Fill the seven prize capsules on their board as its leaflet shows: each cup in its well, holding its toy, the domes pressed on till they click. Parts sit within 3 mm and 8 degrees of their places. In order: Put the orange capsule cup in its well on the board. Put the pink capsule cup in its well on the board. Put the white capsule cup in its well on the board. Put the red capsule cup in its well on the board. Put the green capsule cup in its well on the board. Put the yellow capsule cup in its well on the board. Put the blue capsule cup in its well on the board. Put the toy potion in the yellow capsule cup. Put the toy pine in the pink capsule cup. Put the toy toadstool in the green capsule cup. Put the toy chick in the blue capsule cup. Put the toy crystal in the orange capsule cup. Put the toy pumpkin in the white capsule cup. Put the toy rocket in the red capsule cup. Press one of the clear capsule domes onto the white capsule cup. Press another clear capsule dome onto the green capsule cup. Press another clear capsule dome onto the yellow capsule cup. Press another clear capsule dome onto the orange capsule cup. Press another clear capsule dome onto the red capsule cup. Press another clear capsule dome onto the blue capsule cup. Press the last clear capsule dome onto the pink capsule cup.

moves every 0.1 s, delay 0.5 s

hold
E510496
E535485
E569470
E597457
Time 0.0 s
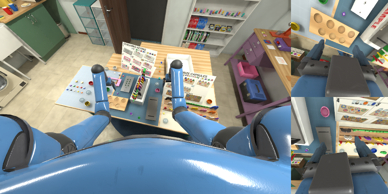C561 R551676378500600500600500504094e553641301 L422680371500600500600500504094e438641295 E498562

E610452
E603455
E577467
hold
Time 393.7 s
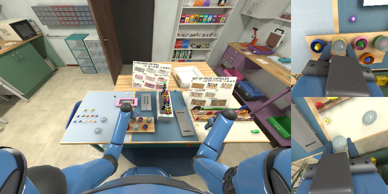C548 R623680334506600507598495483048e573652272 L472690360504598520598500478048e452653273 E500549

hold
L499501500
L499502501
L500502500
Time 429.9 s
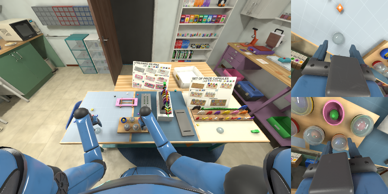C548 R500693343500600501586500551051e540651276 L401686339496600507589500545072e438654268 E500549

R501493499
R500490499
R500490500
R500494500
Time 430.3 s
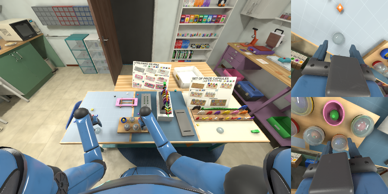C548 R500693343500600501586500551051e540651276 L402686339496600507589500545072e438654268 E500549

hold
hold
R500504500
R501508500
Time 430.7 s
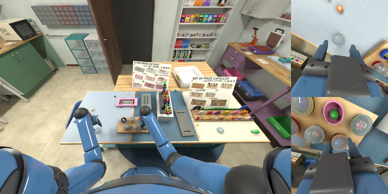C548 R500690342500600500586500551051e540651275 L402686339496600507589500545072e438654267 E500549

R501508500
R500506500500500500512
R500504500
hold
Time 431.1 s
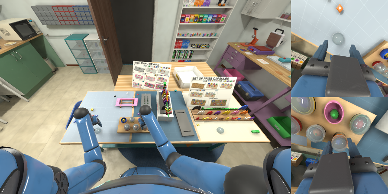C548 R500689342500600500586500551051e540651276 L402686339496600507589500545072e438654267 E500549

hold
hold
hold
R500498500
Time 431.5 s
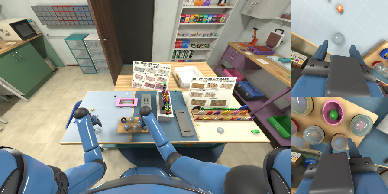C548 R501692343500600500586500551051e540651275 L401686339496600507589500545072e438654267 E500549

R500491500
R500484500
R499478501503500502500
R499475501506500504500
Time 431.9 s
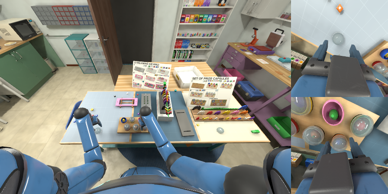C548 R501693342500600500586500551063e540651275 L402686339496600507589500545072e438654267 E500549

R500478501507500504500
R500482501506500503500
R499490501
hold
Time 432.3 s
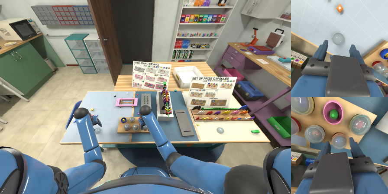C548 R501689342500600500586500551063e540651276 L402686339496600507589500545072e438654267 E500549

R500500500
hold
L500501500499499499496
L499508499497499498500
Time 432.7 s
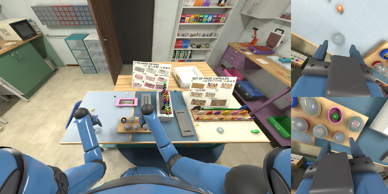C548 R500680343495599510586500551063e541652274 L401686339496600507589500545072e438654267 E500549

L497516499495499497494
L497520499495499498500
L498519500497499499500
L499517500
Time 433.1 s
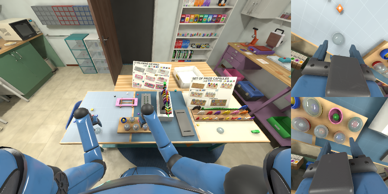C548 R500679343494599510586500551063e541652274 L402686339496600507589500545072e438654267 E500549

L500516500
L501515499
L500513499
L500508500
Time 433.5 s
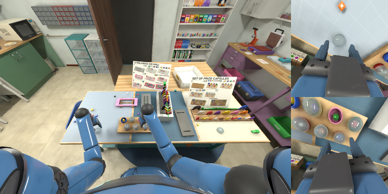C548 R500679343494599510586500551063e541652274 L400692338500600500589500546066e437653269 E500549

L500503500
hold
L500499500500500500478
hold
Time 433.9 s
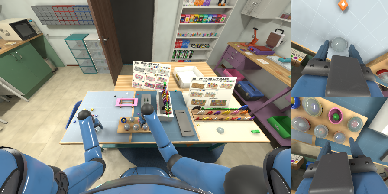C548 R500679343494599510586500551063e541652274 L400700338500600499588500547066e437654269 E500549

hold
hold
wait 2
L500499499
L500493500
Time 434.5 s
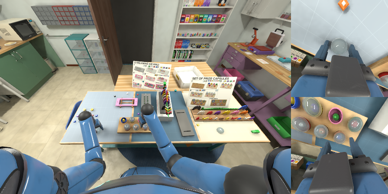C548 R500679343494599510586500551063e541652274 L400702338500600499588500547066e437654268 E500549

L500485500500500500496
L500476500
L500470500501500500500
L499467501504500502500
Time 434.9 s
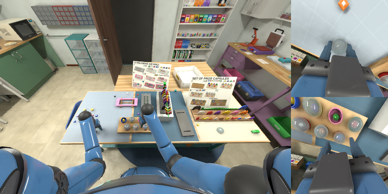C548 R500679343494599510586500551063e541652274 L400702338500600499588500547048e437654268 E500549

L499467502506500503500
L500474501507500503500
L500482501506500503500
L499491501
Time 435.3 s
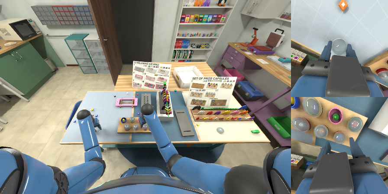C548 R500679343494599510586500551063e541652274 L400696338500600500588500547048e437653269 E500549

hold
hold
hold
R501488505505499503500 L512500505502503501500
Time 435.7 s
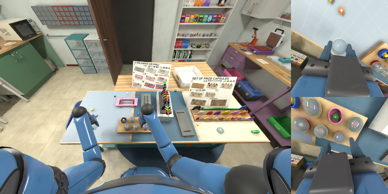C548 R500679343494599510586500551063e541652274 L400682339496600508588500547048e437654269 E500549

R502475510511499506500 L525500510503507502500
R504463514513499506500 L536500514502511501500
R506455517514499506503 L544500517501514500500
R506451519515499506500 L548501519500515500500
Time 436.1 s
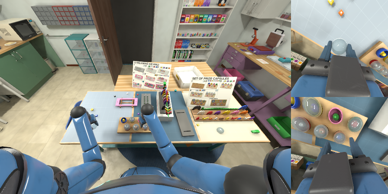C548 R500679343494599510586500551063e541652274 L400680339495599510588500547048e437654268 E500549

R505449520515498506500 L549501519499515499500
R505449520515498505500 L549501519499515499500
R507449519515499504500 L549501519499514499500
R512450518514500503500 L548500518498514499500
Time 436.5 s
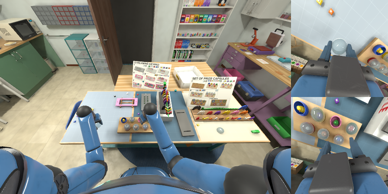C548 R501672346489597520586499552063e542652273 L407680342494599513592500540048e440654267 E500549

R518453517514502503500 L545500517498513499500
R530464513512504501503 L536501514498510500500
R542477508509506499500 L525500509499506500500
R549493502505508498500 L513499504500503499500
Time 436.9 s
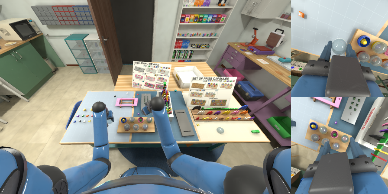C548 R503647356478588543584495553066e541651278 L431681351497599513599501516048e444654271 E500549

R551507496502508497500
R551515493499508496500
R550519492496509495500 L500500500
R550521492495509495500
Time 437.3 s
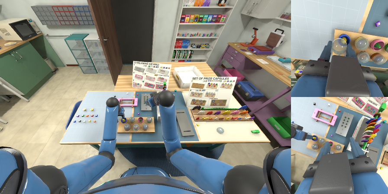C548 R512627363477576560586487549066e542648285 L450681359499599510600501497048e448652278 E500549

R551521492494509496500
R551520492494509497500
R550520491494509497503
R550520491494510496500
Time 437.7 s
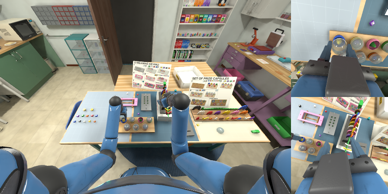C548 R534628362487574566591482538069e550651280 L453681360501599510600500494048e449651279 E500549

R550520491493510497504
R549519491493509498500
R549519491493509498500
R550520491492509499500
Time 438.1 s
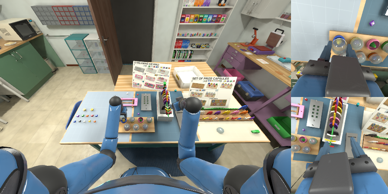C548 R556637359500580560594479528069e556653274 L453681360501599510600500494048e449651279 E500549

R549520490492509500500
R549519490492509500500
R549519491492508500500
R548519491492507501500
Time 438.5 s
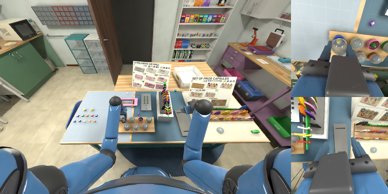C548 R576645355509585552596478518073e560654271 L453681360501599510600500494048e449651279 E500549

R548519490491507502500
R548519490491507503500
R547519491491506504500
R547519491490505505500
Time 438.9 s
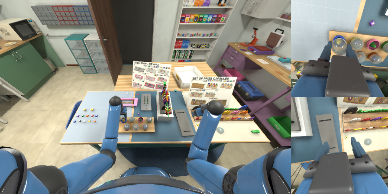C548 R600655351516591539598480506073e565653272 L453681360501599510600500494048e449651279 E500549

R547519490490505506500
R546520490490504507500
R544521491490503508500
R541524492492503507500
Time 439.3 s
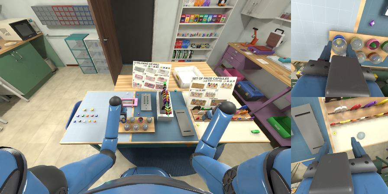C548 R621664346516595525599484499073e573650276 L453681360501599510600500494048e449651279 E500549

R537526493495502505500
R525524496
R512519498499499500500
R504511500
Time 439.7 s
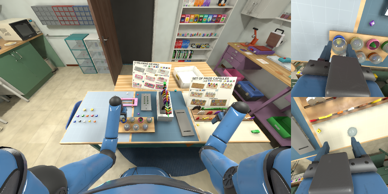C548 R642673342508599509600493494073e586644283 L453681360501599510600500494048e449651279 E500549

hold
hold
hold
L500509498495500501500
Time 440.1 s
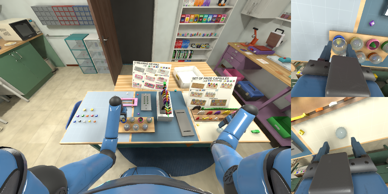C548 R657684339499600500600501491073e598636287 L453681360501599510600500494048e448651279 E500549

L500518497491500501500
L499519498493500500500
L499516499496500500500
L500509499
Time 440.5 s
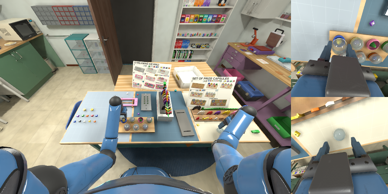C548 R659687339500600500600500492073e599636287 L453681360501599510600500494048e449651279 E500549

L500502499500500500504
hold
L500499500500500500504
hold
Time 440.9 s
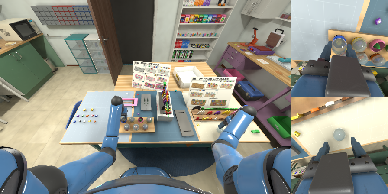C548 R659687339500600500600500492073e598636287 L453687359500600501600500494048e449650282 E500549

hold
hold
hold
hold
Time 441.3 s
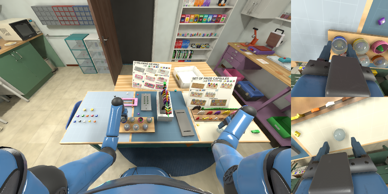C548 R659687339500600500600500492073e598636287 L453690359500600500600500494050e449650282 E500549

L500501500
hold
L500502500
L500503500
L500503500
L500503500
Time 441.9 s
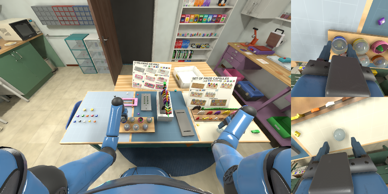C548 R659687339500600500600500492073e598636287 L453690359500600500600500494051e449650282 E500549

hold
hold
hold
L500497501
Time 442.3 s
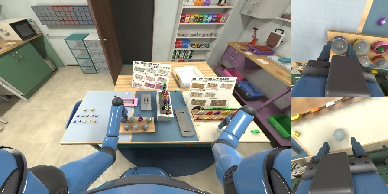C548 R659687339500600500600500492073e598636287 L453691359500600500600500494051e449650282 E500549

L500494501
L500495500
hold
hold
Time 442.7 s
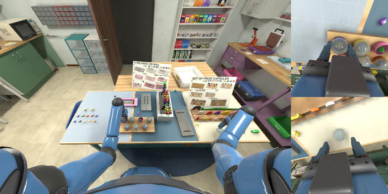C548 R659687339500600500600500492073e598636287 L453691359500600500600500494051e449650282 E500549

hold
L500501500
L500502500
L499502500
